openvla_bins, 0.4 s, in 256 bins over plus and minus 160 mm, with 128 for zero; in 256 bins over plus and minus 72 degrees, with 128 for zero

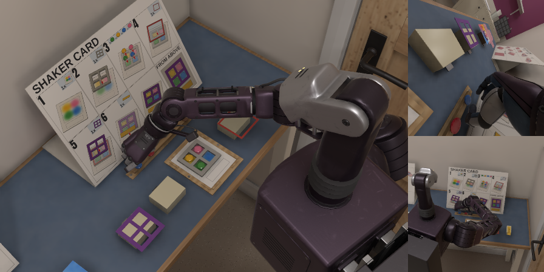R -167 63 1322, -29 36 89, -61 64 -46, 13, tips 14 21 90, 14 58 91, 5 37 62, -8 34 55, -18 33 50. Base. Camera 1150, 0 -57 -82

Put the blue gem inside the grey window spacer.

127 129 130 128 128 129 44 128 128 128 128 128 128 128 128 128 128 128 128 128 128 128 128 128 128
